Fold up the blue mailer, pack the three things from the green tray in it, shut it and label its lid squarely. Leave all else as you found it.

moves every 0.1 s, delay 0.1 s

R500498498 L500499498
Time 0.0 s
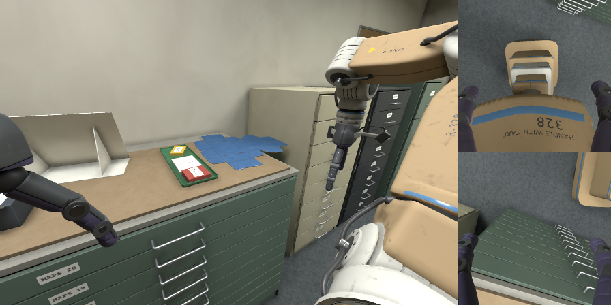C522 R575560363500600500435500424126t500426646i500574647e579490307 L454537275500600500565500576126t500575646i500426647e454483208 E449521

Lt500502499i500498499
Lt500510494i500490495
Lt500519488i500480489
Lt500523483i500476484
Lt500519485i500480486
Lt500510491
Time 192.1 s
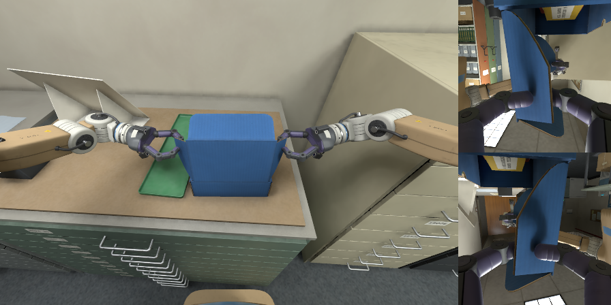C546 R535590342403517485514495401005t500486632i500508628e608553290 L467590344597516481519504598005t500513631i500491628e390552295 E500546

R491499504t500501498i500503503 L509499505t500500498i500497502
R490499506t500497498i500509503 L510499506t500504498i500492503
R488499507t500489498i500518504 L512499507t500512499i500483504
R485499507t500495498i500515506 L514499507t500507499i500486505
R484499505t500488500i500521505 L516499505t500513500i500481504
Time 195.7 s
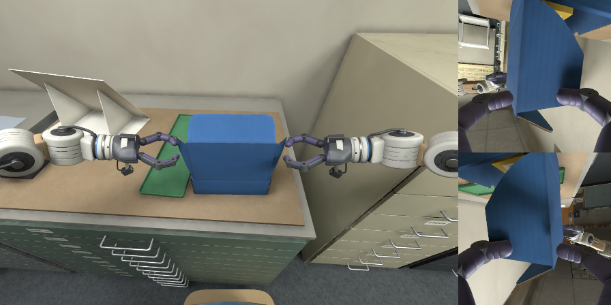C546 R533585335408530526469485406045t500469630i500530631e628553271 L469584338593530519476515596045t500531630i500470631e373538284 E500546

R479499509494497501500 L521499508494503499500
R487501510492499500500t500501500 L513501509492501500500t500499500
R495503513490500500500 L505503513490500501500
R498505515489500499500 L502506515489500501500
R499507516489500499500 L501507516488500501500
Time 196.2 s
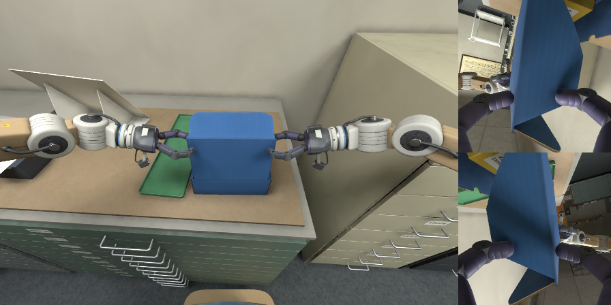C546 R526585340407531518473472408043t500470630i500530631e621554278 L477585342594532511480528594042t500529630i500471631e380539289 E500546

R500508516488500500500t500500501 L501509516488500500500t500500501
R500509515488500500500i500499500 L501509515489499500500
R500510513489500500500 L500510513489499501500
R499511512489500499500 L500511512489500501500i500502500
R499512512489501499500 L501512512489500500500
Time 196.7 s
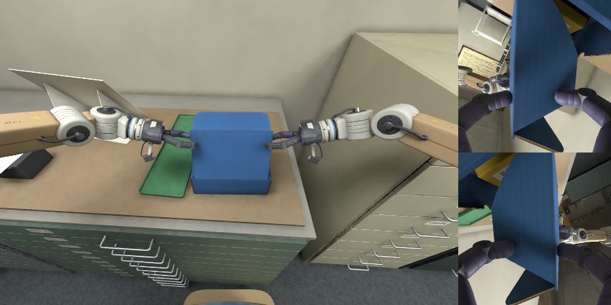C546 R526591349406534510474451417043t500471630i500530631e611554288 L477591351594535503479549585043t500529630i500470631e390543296 E500546

R499513511488501500500i500498500 L501513511488500500500i500502499
R500514510489500500500 L501513509489500501500
R500514508489500500500i500497499 L501514508489500501500i500503499
R499514507489500500500i500497499 L500515507489500500500
R499514506490500499500 L500514507490499500500
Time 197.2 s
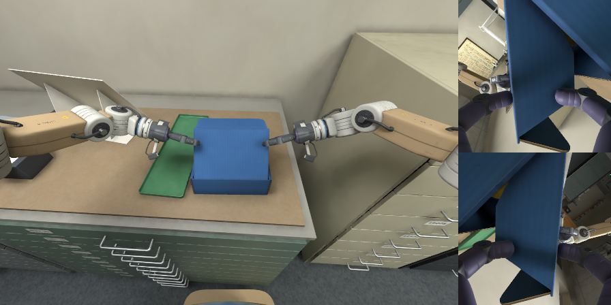C546 R527599355406535502474434429043t500470630i500530631e598554296 L477599357593535495479566573043t500530630i500470630e402551301 E500546

R500512507498502497500 L500512507498497502500
R501510507507505496500i500497499 L500510507507495504500
R502508507514507496500 L498507507515493504500
R504505506517508496500t500498500i500499500 L497504506517493504500t500503500i500501500
R507497500510505496500t500497500i500499500 L494497501510495504500i500499500
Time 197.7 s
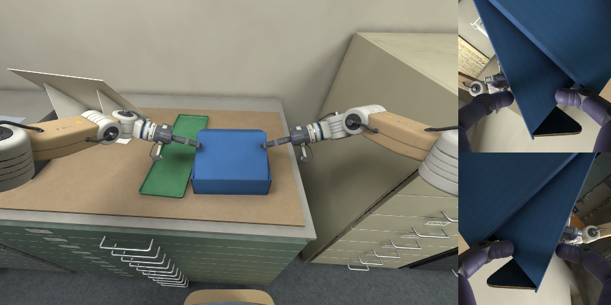C546 R527605360409539511466441427043t500470630i500530630e600557294 L477605362592539505471559575042t500530630i500471630e400552300 E500546

R511488493502502497500t500497500i500500499 L490489493t500503500
R518480484502496501500 L481480485502504499500t500502500i500498500
R524477475503493503500t500501500 L475473479506508497500t500500499i500499500
R518478464498499499500i500500501 L488460483516507498500t500499500e480475491
R509482454490506493500t500500501i500500501 L506448491525505501500t500500501i500501500
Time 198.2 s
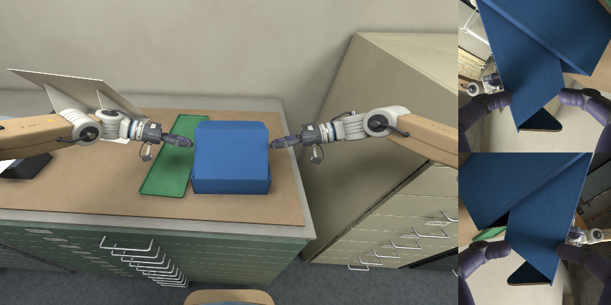C546 R536598353409539513466447422046t500468630i500530630e614553285 L469597357592538507473550582047t500533630i500469630e388543295 E500546

R504485449486510489500t500501500i500497500e534487470 L518440495529504504500t500498501i500504499
R502486450485512489500t500502499i500499500 L520446496528503505500t500500501i500501500
R501486451485513489500t500502499i500496499 L525467497518501503500t500499499i500499500
R500486452486513489500t500503499i500499500 L529490498
R500486451486514489500t500502500 L521500499501500500500
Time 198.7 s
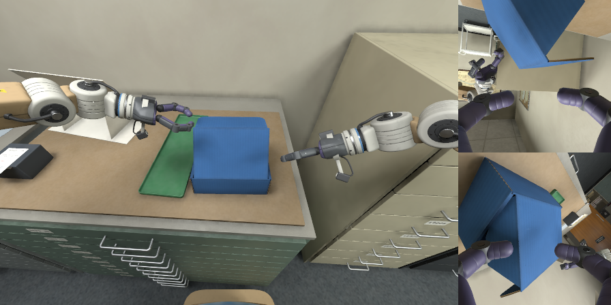C546 R537591329422559519441439447042t500470630i500528630e628547271 L479574356591538519476511596045t500532630i500470630e387528295 E500546

R497489455487514491500
R482505474490512496500t500503499i500496499
R465522496492509501500t500500501i500500501
R456531508492508504500t500502499i500496499
R455533510493508505500t500502501i500499501e469526529
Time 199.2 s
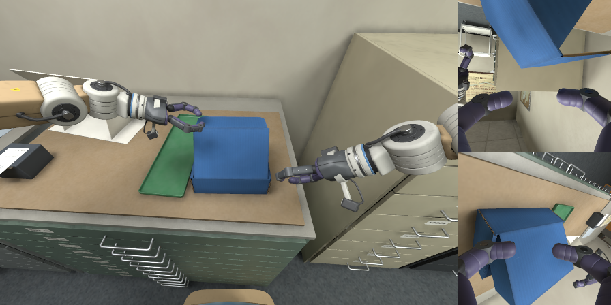C546 R530593316431569523428437471037t500473629i500526630e626546274 L483574356591538519476510597045t500531630i500469630e388529296 E500546

R457532509494508505500t500502499i500496499 L500499498
R457532509494508505500t500502501i500499501
R456532509494508505500t500501499i500497499
R456532509494508505500t500502501i500500501
R457533509494509505500t500501499i500496499
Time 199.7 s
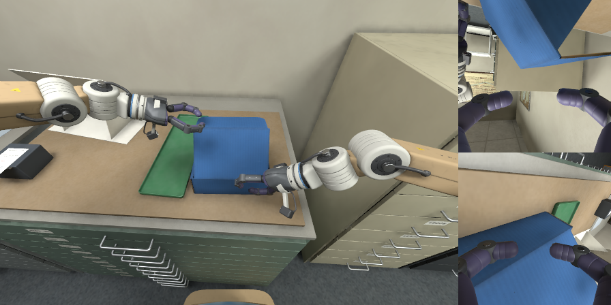C546 R505612323428565525432428491031t500475629i500523630e605565288 L483574356591538519476510596045t500531630i500469630e388529295 E500546

R460531509494508505500t500499500i500500501
R475519505496505504500t500501500
Rt500501501
Ri500501500
hold
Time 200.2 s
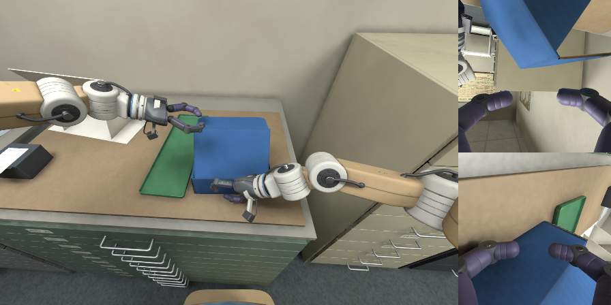C546 R492622326426562526436423503029t500477630i500522631e596573289 L483575355591537519476510596045t500531630i500469630e389529295 E500546

hold
hold
R500499500 L500499500
R501499500 L501499500
R501499500
hold
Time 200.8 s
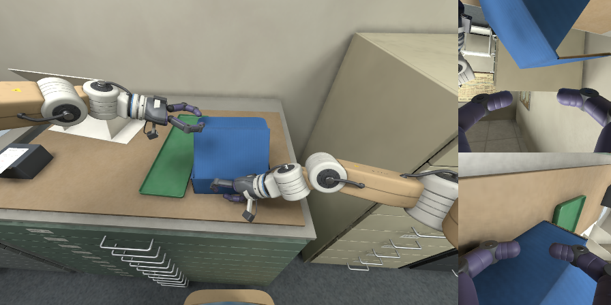C546 R492623327426562527436423503029t500477630i500523631e596573289 L483575356591537519476511597045t500531630i500469630e389529295 E500546

hold
hold
R500499501 L503505505496500499500
R501499504 L505512511491500497500
R501499505 L507516514488500497500
R501498505 L507515514489500497500
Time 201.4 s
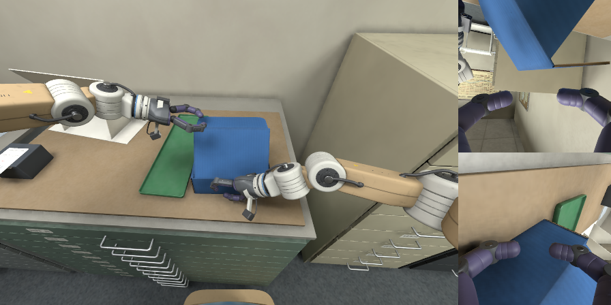C546 R492623328426562527436423503029t500477630i500523631e595573289 L484578359592537515477519595045t500531630i500469630e394534299 E500546

R501498507 L506515513489500497500
R501498509e496494505 L504515511489500497500
R500498506 L502517506490499497500
L500519501493499498500
R501499499 L500516495
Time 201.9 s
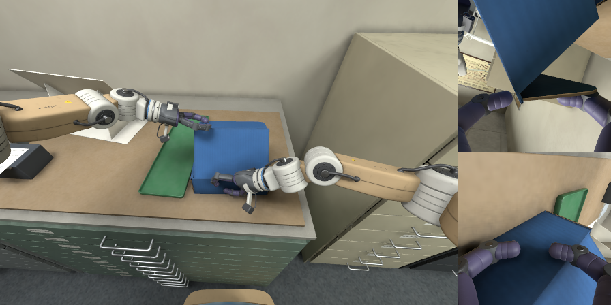C546 R492623332426562526436423503029t500477630i500523631e594571291 L486587365593535508478539590045t500531630i500469630e403544302 E500546

L500513491501500500500t500500501
Rt500499500 L500511489504500501500
L500512490505500501500
L501515496502500501500
L501519503497500500500
